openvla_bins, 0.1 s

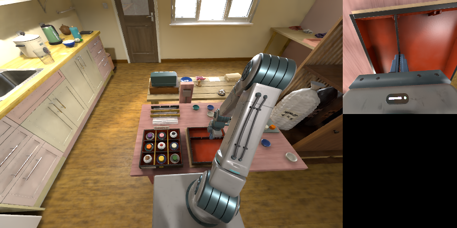R 272 157 829, -2 66 75, 3 75 -66, 3. Base. Camera 1569, 0 -66 -75

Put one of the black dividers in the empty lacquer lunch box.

128 129 129 128 129 127 0 128 128 128
